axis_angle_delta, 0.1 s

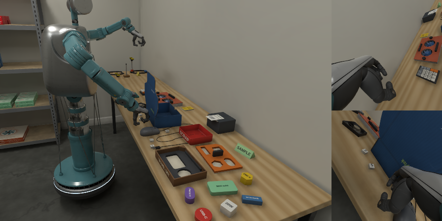R 376 -474 815, 3 1 -100, 93 37 4, 12, tips 18 27 106, 17 66 108, 6 43 74. L 521 299 1163, 3 -1 -100, -94 35 -3, 12, tips 18 -28 106, 17 -66 108, 7 -43 74. Base. Camera 150 -1572 1358, 29 88 -38, 95 -30 3

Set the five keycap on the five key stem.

right position: 1.0 0.5 0.1; rotation: -0.96 -0.19 -0.22 0.1; gripper: 1.2; thumb: 0.0 0.0 0.0; index: 0.0 0.0 0.0; middle: 0.0 0.0 0.0
left position: 0.0 0.0 0.0; thumb: 0.0 0.0 0.1; index: 0.0 0.1 0.0; middle: 0.0 0.0 0.0
